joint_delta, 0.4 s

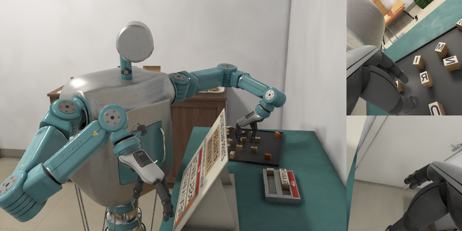R joints 66 51 -35 132 55 -107 55, 468 -238 176, 0 0 -100, 100 0 0, 96, tips 15 -12 123, 21 106 124, 4 106 125. L joints 78 92 -78 107 116 -104 -122, 275 451 69, -3 5 -100, 77 64 1, 18, tips 15 -24 125, 15 -70 125, 6 -43 74. Torso joints 260. Base. Camera 1032 -710 650, -68 66 -32, 71 71 -3

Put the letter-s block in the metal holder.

R500500499500499500500500 L500672431559446489410499t500500500i500501500m500500500
